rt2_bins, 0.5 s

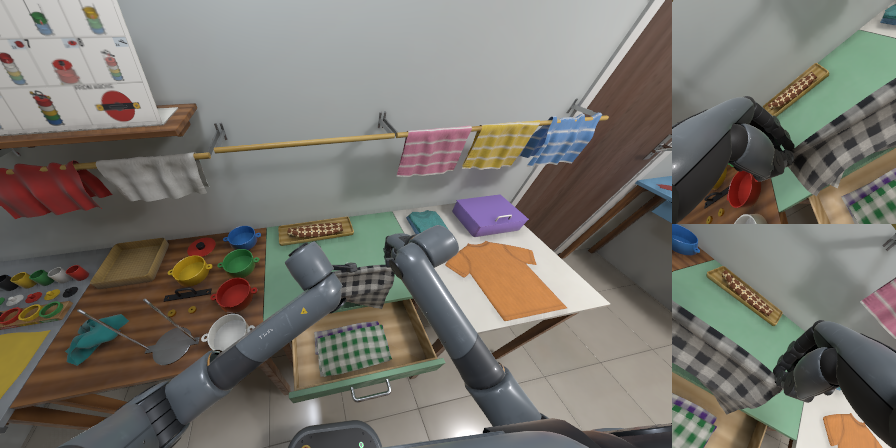R 512 -211 1049, 0 1 -100, 100 8 0, 0, tips 18 46 121, 24 55 124, 6 52 123, -14 43 56. L 495 11 1048, -1 -1 -100, -100 -9 1, 0, tips 17 -42 121, 24 -56 124, 6 -53 122, -14 -43 56. Base. Head -6 45. Camera 131 -8 1606, 71 -7 -70, -10 -100 0

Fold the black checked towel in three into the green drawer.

0 82 129 118 128 129 128 255 128 128 128 128 128 128 128 128 128 128 128 128 81 130 116 128 129 128 255 128 128 128 128 128 128 128 128 128 128 128 128 128 128 128 128 128
